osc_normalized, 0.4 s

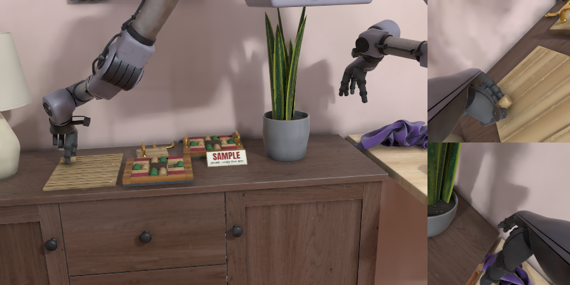R 301 -328 185, 0 1 -100, 100 0 0, 96, tips 15 -12 123, 26 105 124, 5 106 125, -16 106 122, -40 102 103. L 500 559 27, 2 14 -99, -98 19 0, 17, tips 15 -30 124, 22 -63 125, 5 -62 125, -11 -40 63, -27 -37 57. Base. Camera -1003 505 499, 92 -26 -29, -28 -96 -3

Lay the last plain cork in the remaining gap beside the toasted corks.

[0.000, 0.000, 0.000, 0.000, 0.000, 0.000, -1.00, 0.000, 0.000, 0.000, 0.000, 0.000, 0.000, 0.000, 0.000, 0.000, 0.000, 0.000, 0.000, 0.000, 0.000, 0.000, -0.018, -0.037, 0.183, -0.012, -0.005, -0.042, 0.95, 0.000, 0.000, 0.000, 0.000, 0.000, 0.000, 0.000, 0.000, 0.000, 0.000, 0.000, -0.024, -0.001, -0.001, -0.010, 0.000, 0.000, 0.000]
